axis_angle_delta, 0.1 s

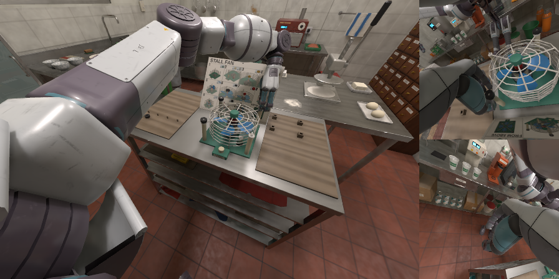R 620 -439 284, 0 0 -100, -100 9 0, 36, tips 21 30 153, 30 86 155, 6 86 155. L 815 301 144, 0 1 -100, 79 62 1, 35, tips 21 -30 153, 30 -85 155, 5 -86 155. Base. Head 45 45. Camera 215 58 498, 50 50 -70, 71 -71 0

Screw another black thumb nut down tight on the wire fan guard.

right position: 0.0 0.0 0.1; gripper: 3.6; thumb: -0.1 0.0 0.0; index: 0.0 0.0 0.0; middle: 0.0 0.0 0.0
left position: -0.1 0.0 0.1; rotation: -0.03 0.00 1.00 23.0; gripper: 3.5; thumb: 0.0 0.0 0.0; index: 0.0 0.0 0.0; middle: 0.0 0.0 0.0
base: 0.0 0.0 0.0
head: -0.1 0.0
